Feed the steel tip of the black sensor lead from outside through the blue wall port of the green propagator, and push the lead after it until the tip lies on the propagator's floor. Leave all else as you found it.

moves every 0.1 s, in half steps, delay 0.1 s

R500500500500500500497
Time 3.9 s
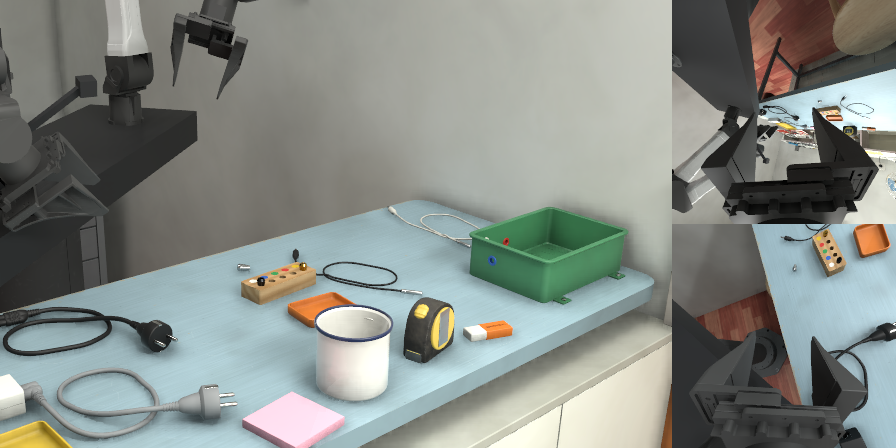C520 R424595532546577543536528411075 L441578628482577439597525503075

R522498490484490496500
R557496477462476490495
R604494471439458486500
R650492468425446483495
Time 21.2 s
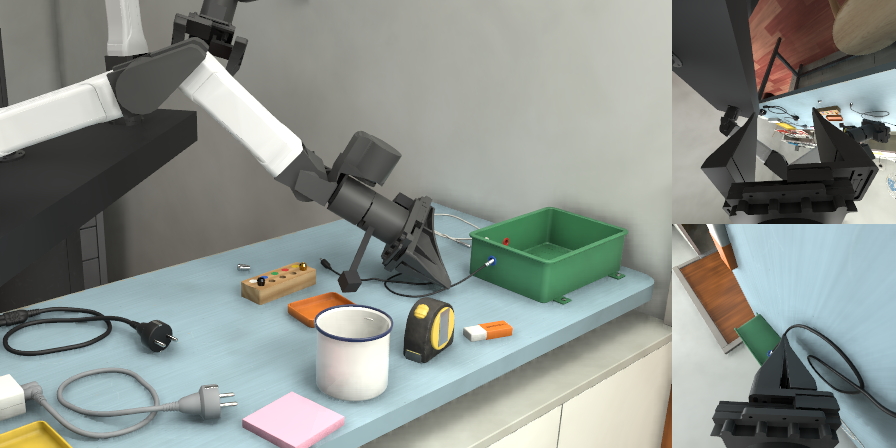C520 R545628536586551494461573556000 L441578628482577439597525503075

R540492511462478494500
R550492526461470487500
R552498539463466484500
R549504547464462482500
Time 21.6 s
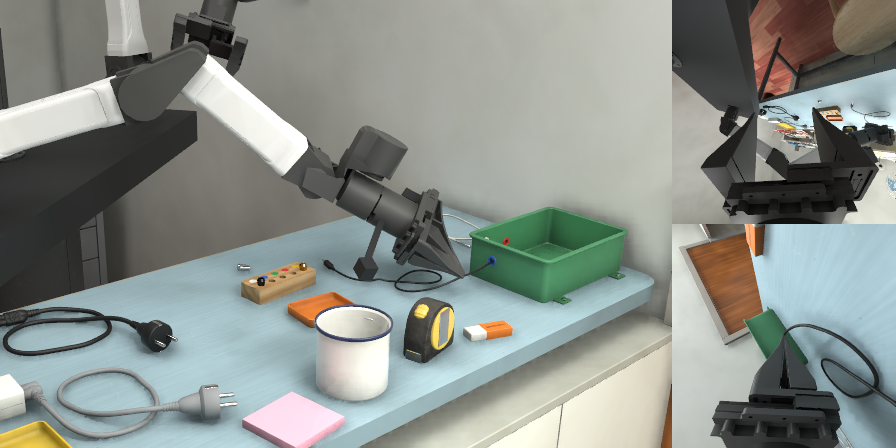C520 R550623536589546494461582542000 L441578628482577439597525503075

R548508546468462479500
R543508538473462478500
R535510531477466480500
R525512525482470483521
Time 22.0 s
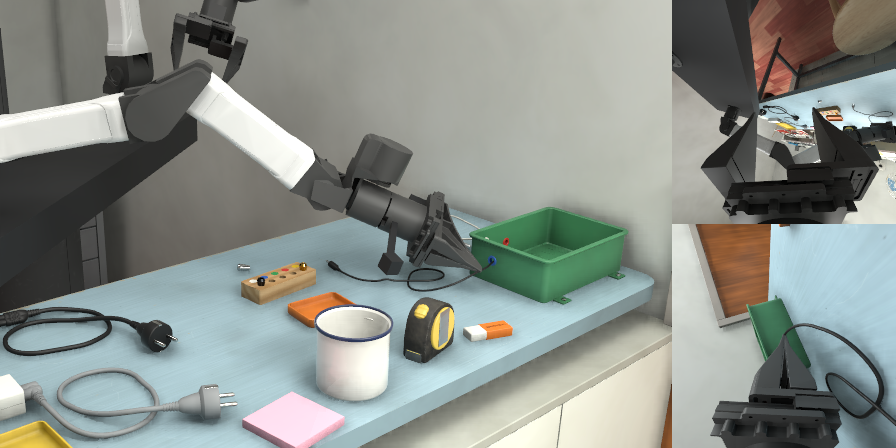C520 R556622540592539500462589524000 L441578628482577439597525503075

hold
R512510516
R509506512496488491500
hold
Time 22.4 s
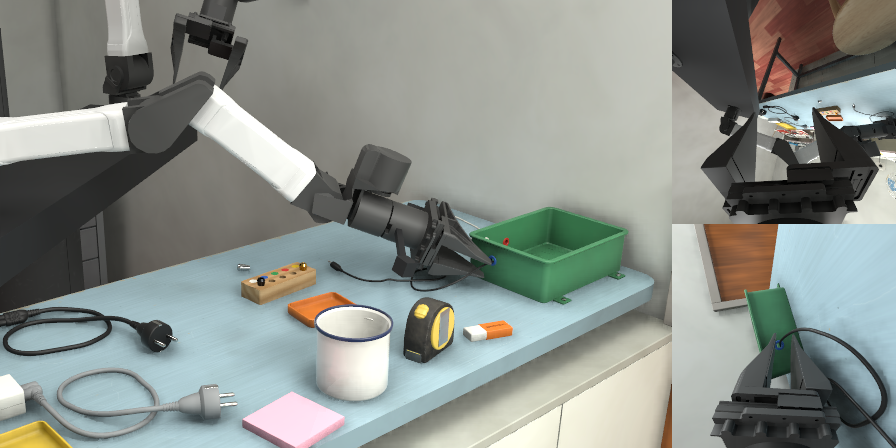C520 R559623542593535507464592515021 L441578628482577439597525503075

hold
R504510505
hold
hold
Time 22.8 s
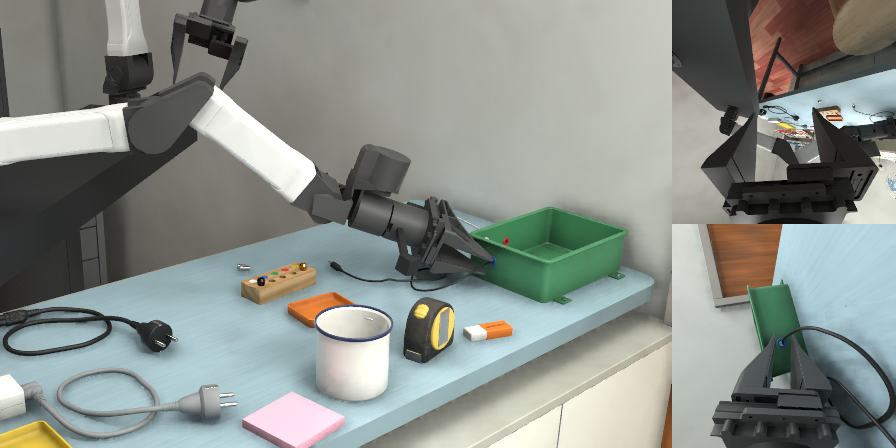C520 R559622543594533509466593514021 L441578628482577439597525503075

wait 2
R506490497500498496500
R509468489503504495500
R501454473513514494500
R491448456528528495500
R471462438541540505500
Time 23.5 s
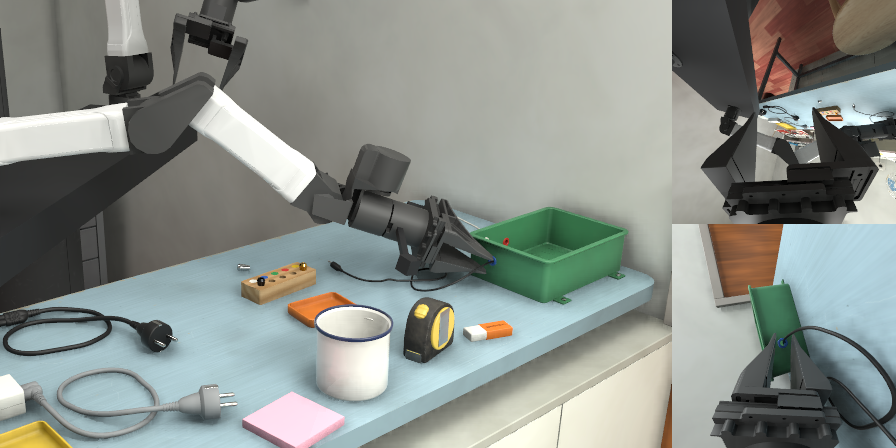C520 R559622542594533508466593516021 L441578628482577439597525503075

R456474424548550513500
R454468423549552512500
R458468432542548510500
R464470450533538507500
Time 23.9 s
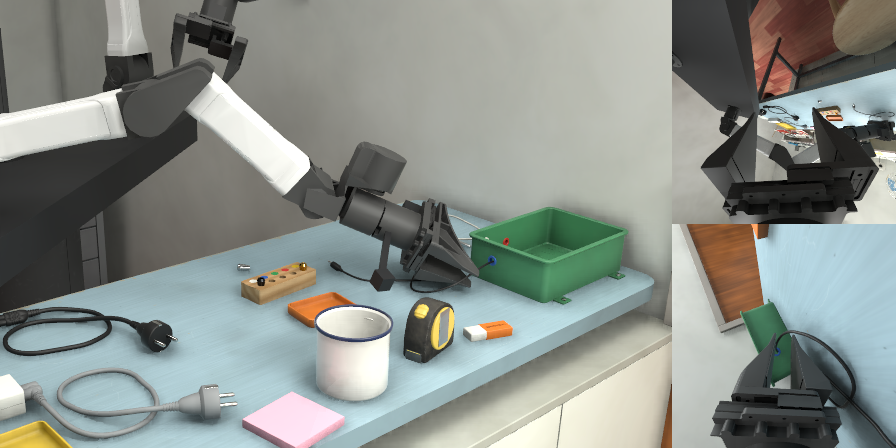C520 R553624535592540499464585538021 L441578628482577439597525503075

R470474467524526507479
R478478478
R486476485510512503500
R493470484
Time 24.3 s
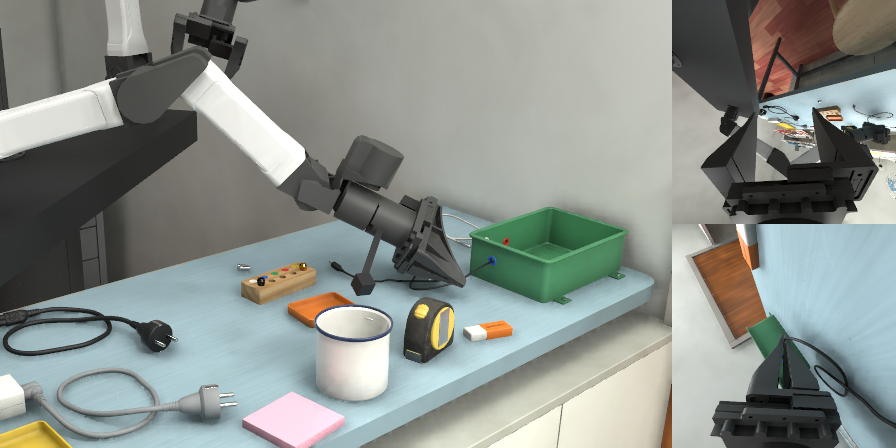C520 R549625532590543494465579551001 L441578628482577439597525503075

hold
hold
R499464486
R499480493501504498500
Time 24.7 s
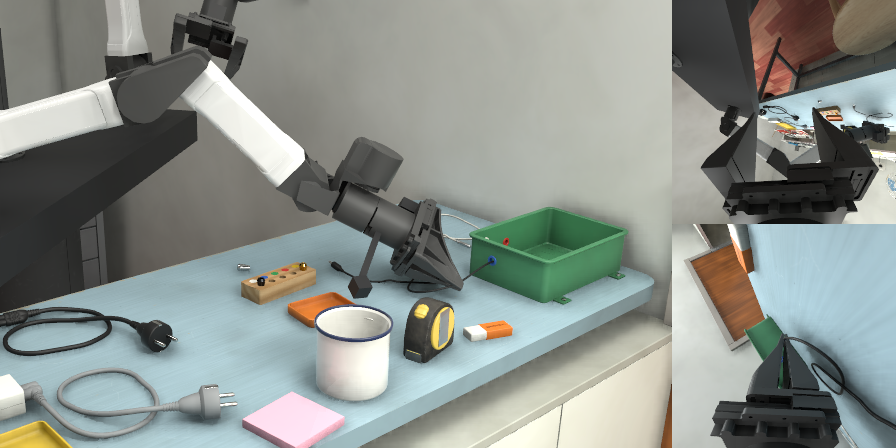C520 R548626532589544493465578552001 L441578628482577439597525503075

R502496501498498499500
R508500514490488497500
R515500527481476494500
R520506537470466497500
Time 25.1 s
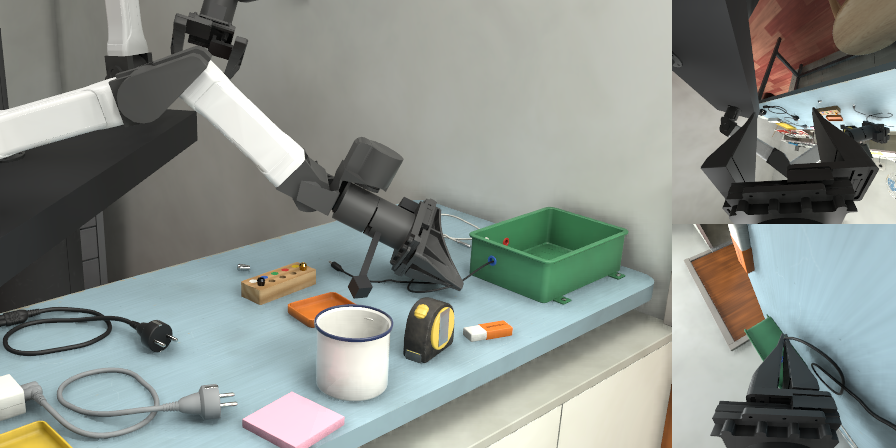C520 R548626533589544494465578551001 L441578628482577439597525503075

R524512543463462500500
R533516551462460499500
R540516559461458496500
R543510566462458490500
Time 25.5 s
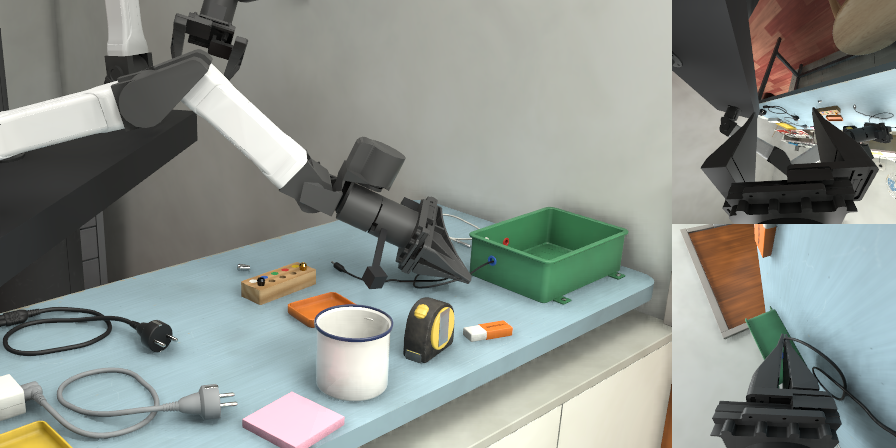C520 R552624535591541499462586535001 L441578628482577439597525503075

R540504564465460485500
R531510555470466483500
R522516542477472484520
R515518529
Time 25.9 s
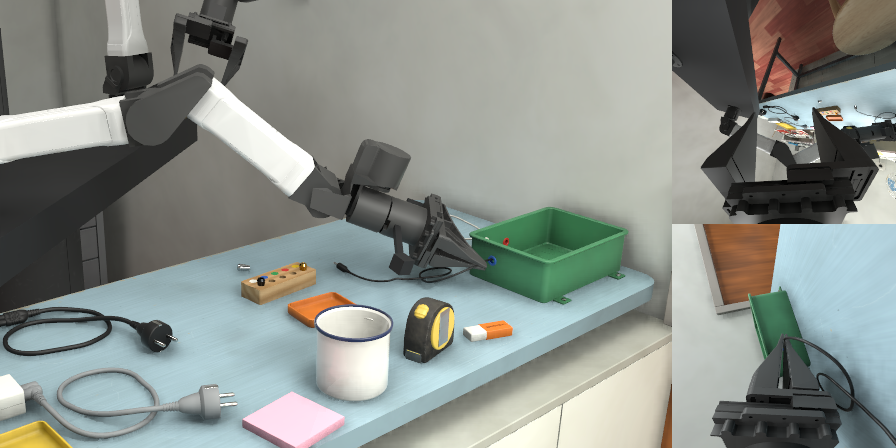C520 R558622542593536507464592516003 L441578628482577439597525503075

hold
hold
hold
R506502517497492494500
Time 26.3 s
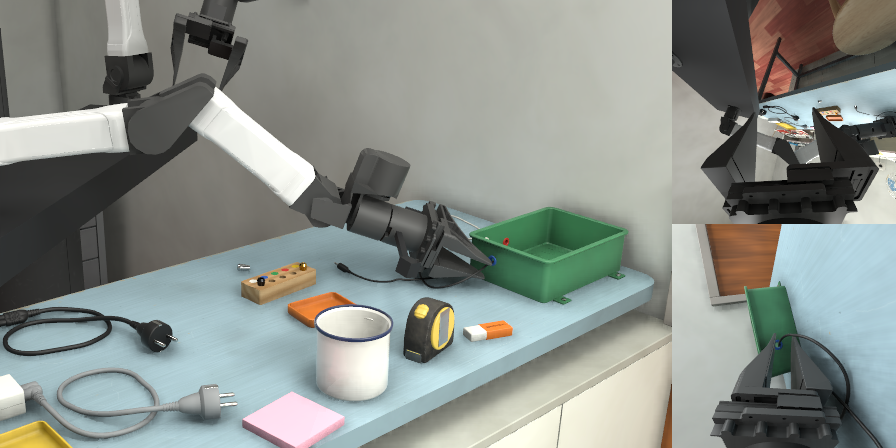C520 R559623543593534510465593510021 L441578628482577439597525503075

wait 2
R506490513500496496500
R505474507502502497500
R491474488516524504500
R477476468531548511500
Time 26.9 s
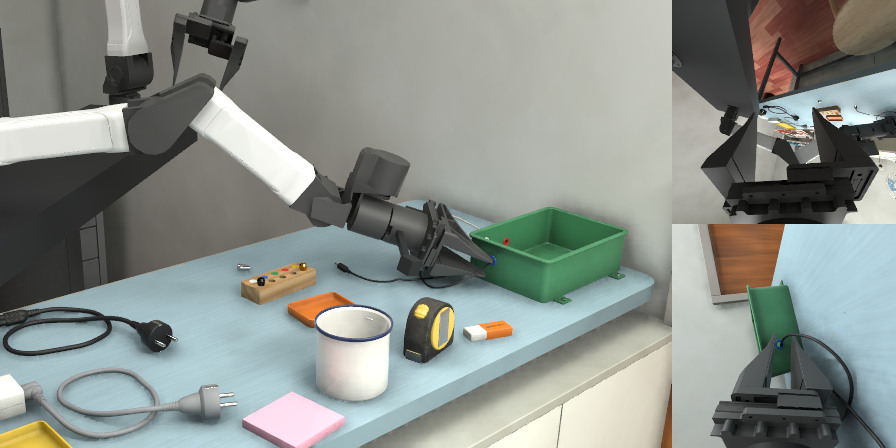C520 R559623543594534510465593510021 L441578628482577439597525503075

R466468455548570513500
R458454453558584512500
R456444464560584509500
R458440476554576506500
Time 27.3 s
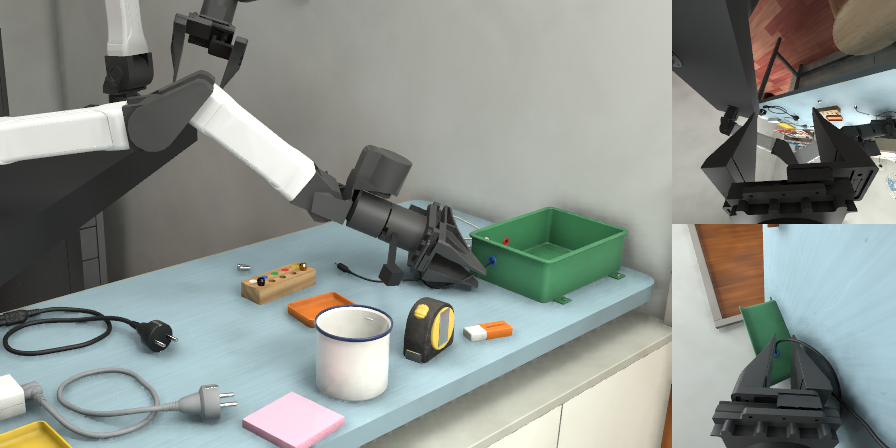C520 R555625538592539495464588531021 L441578628482577439597525503075

R471440490543558501500
R484438500531540497479
hold
hold
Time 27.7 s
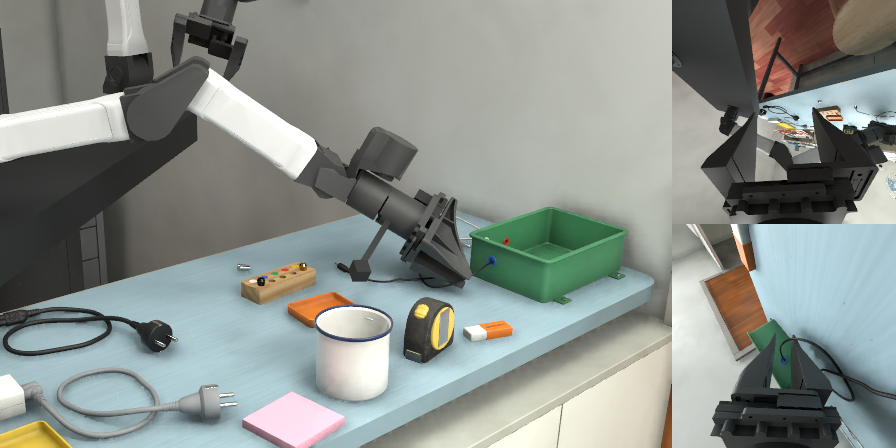C520 R550625535586547479472577557017 L441578628482577439597525503075

hold
hold
hold
R516422509501500487500
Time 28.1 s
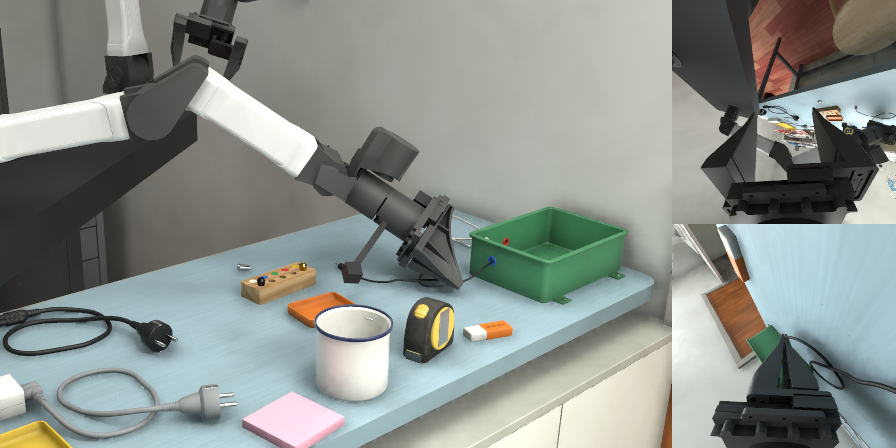C520 R548626535584549476474574562001 L441578628482577439597525503075

R523418516491484483500
R532416521481464480500
R543428529470448480500
R556444534463438479500
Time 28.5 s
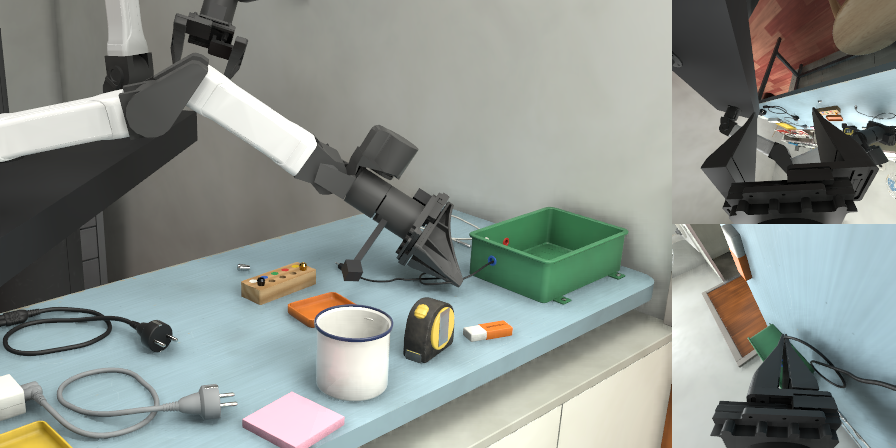C520 R548625535585548477473576559001 L441578628482577439597525503075

R560466541460434482500
R557488542460436482500
R551504536460440482500
R543516529462446481500
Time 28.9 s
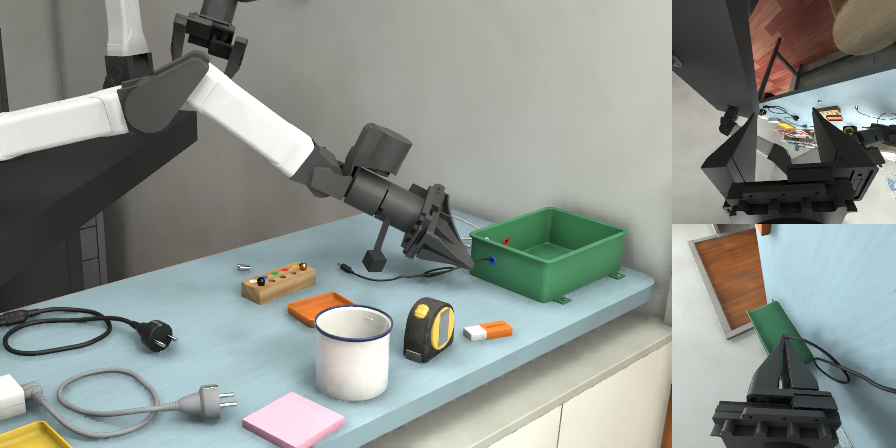C520 R554621540591542493464585539001 L441578628482577439597525503075

R530528520469456485500
R522528515476464486522
hold
hold
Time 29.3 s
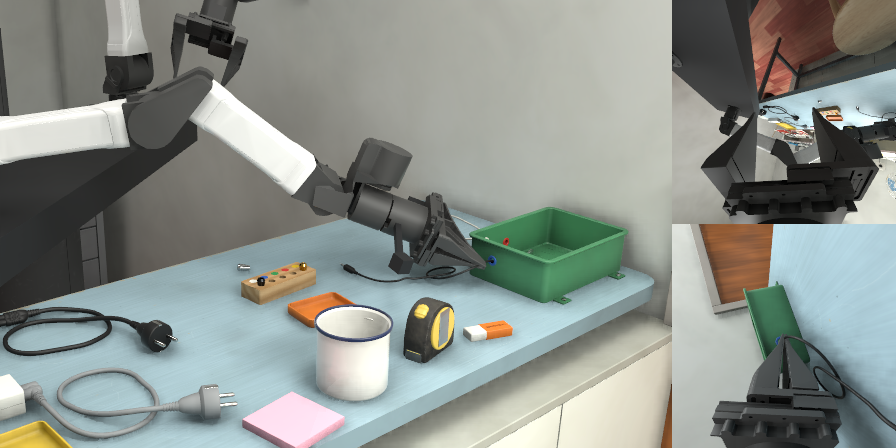C520 R558623543593537506462591519010 L441578628482577439597525503075

hold
hold
hold
hold
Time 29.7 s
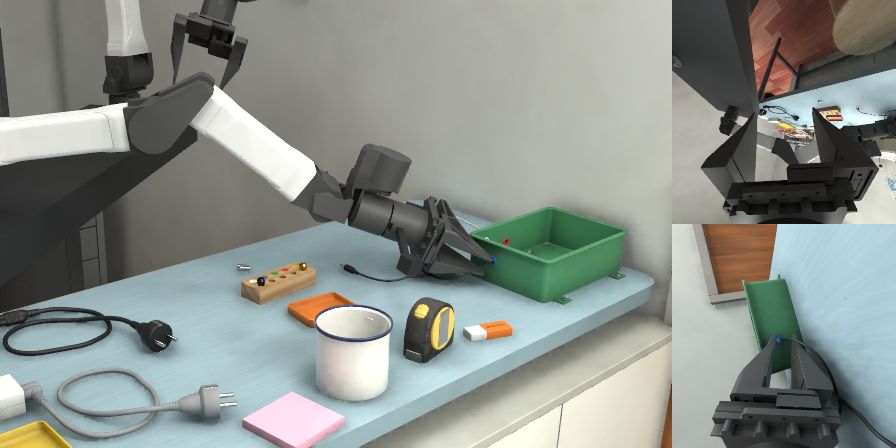C520 R559623544593535510464592513022 L441578628482577439597525503075

hold
R507490499500498496500
R503474502502502497504
R480466507512512511500
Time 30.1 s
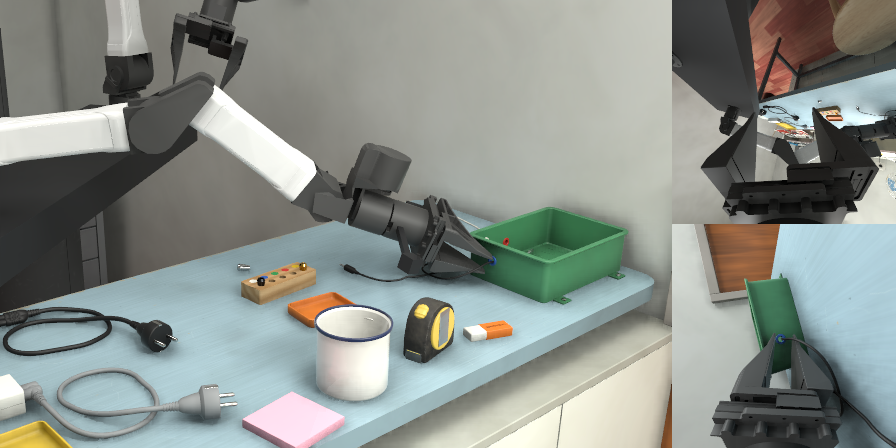C520 R559622545593535511464592513024 L441578628482577439597525503075

R448460510524524527506
R415440500534538545500
R394402493540546551504
R399360488541542542500
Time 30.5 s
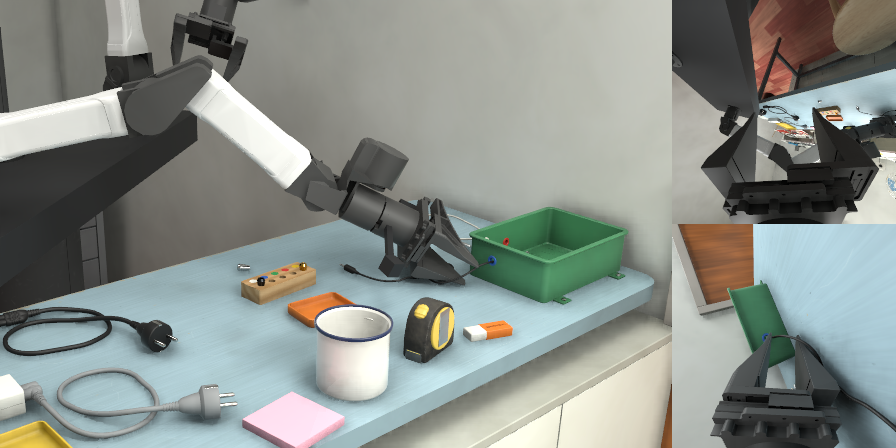C520 R552624544588547507453585523037 L441578628482577439597525503075

R402352481539536536500
R410370465533530530500
R416404454525526528503
R426440451519520527500
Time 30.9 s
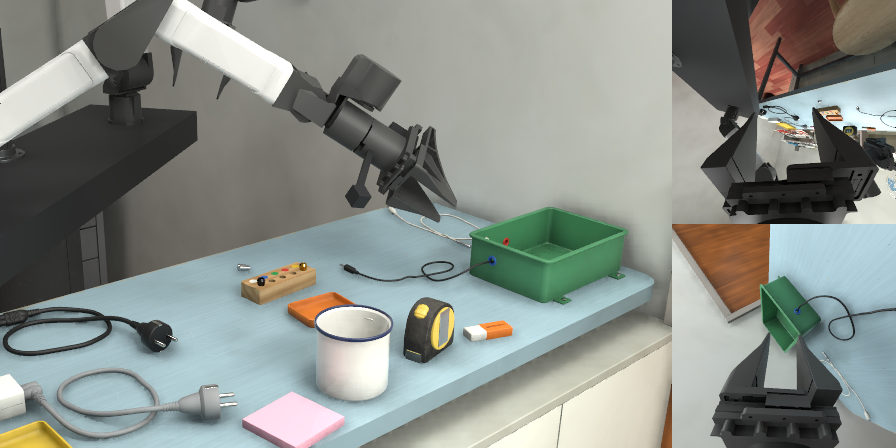C520 R542600543583555503449574544039 L441578628482577439597525503075

R439464449513518521500
R454478460
hold
hold
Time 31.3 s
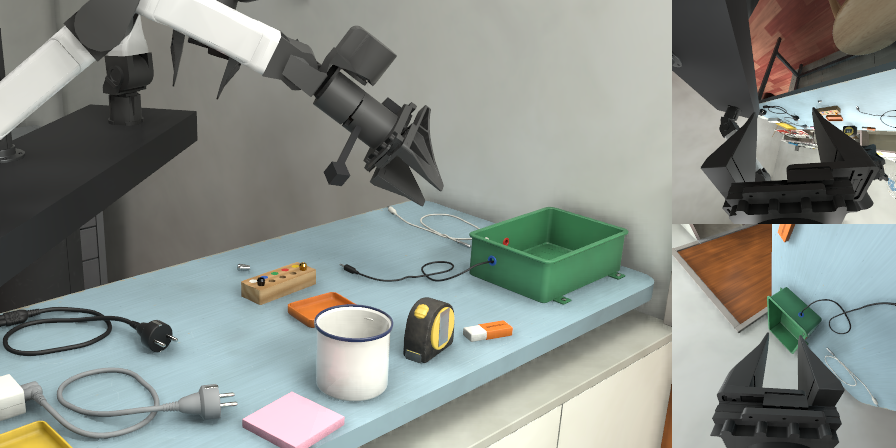C520 R536595537579561500447568552039 L441578628482577439597525503075

hold
hold
hold
hold
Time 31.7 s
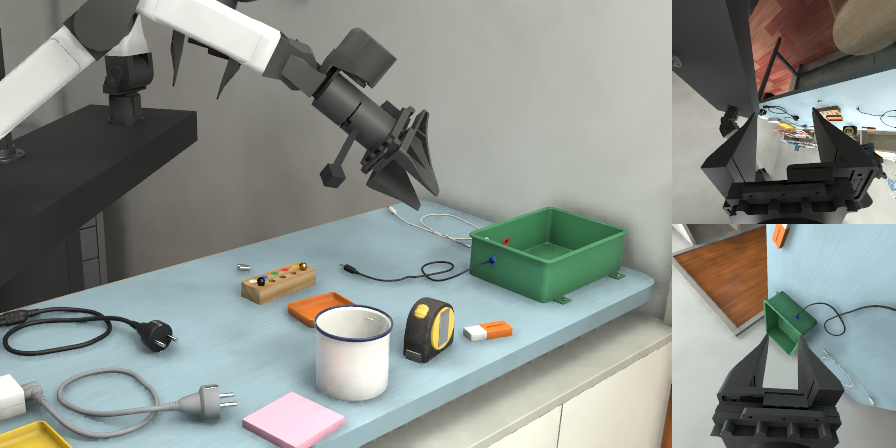C520 R535596536577563500446566552039 L441578628482577439597525503075

hold
hold
hold
hold
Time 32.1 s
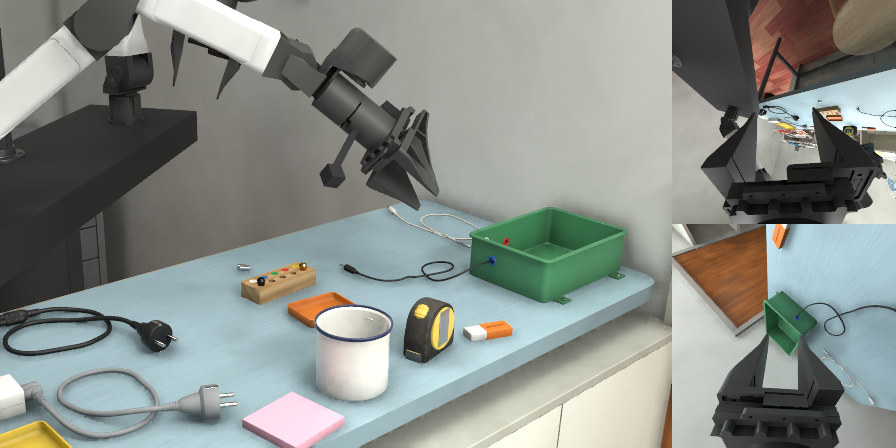C520 R535596536577563500446566552039 L441578628482577439597525503075

hold
hold
hold
hold
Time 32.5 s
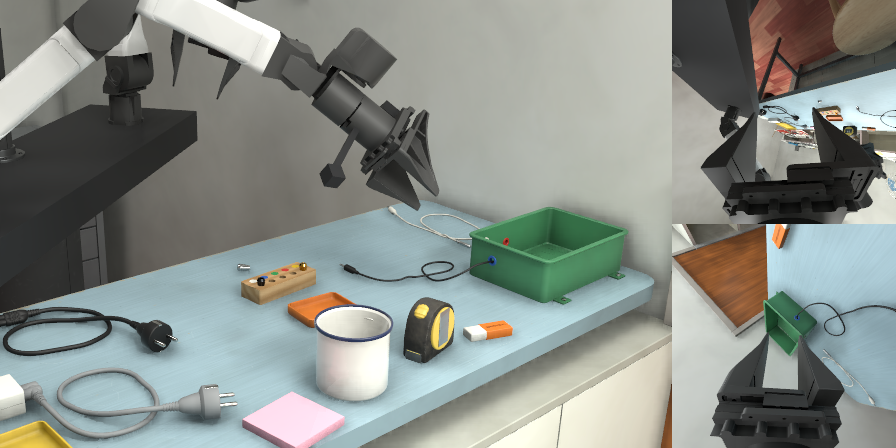C520 R535596536577563500446566552039 L441578628482577439597525503075

done
